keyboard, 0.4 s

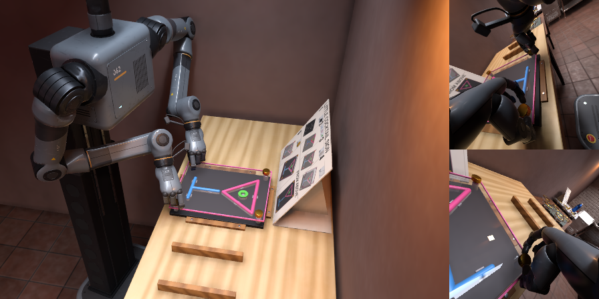R -153 966 1010, 1 100 1, 29 1 -96, 7, tips 11 31 107, 26 65 109, 6 44 65, -13 41 57. L -107 969 1224, -1 100 0, -32 0 95, 17, tips 21 -23 108, 26 -68 109, 6 -45 63, -14 -43 56. Base. Camera 1006, 1 59 81, 100 -1 0

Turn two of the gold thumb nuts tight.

R> z2 thumb -11 -17 8 index 1 20 12 middle 0 0 2 L> z4 thumb -3 1 0 index 0 -4 0 middle 0 0 9 ring 0 3 8
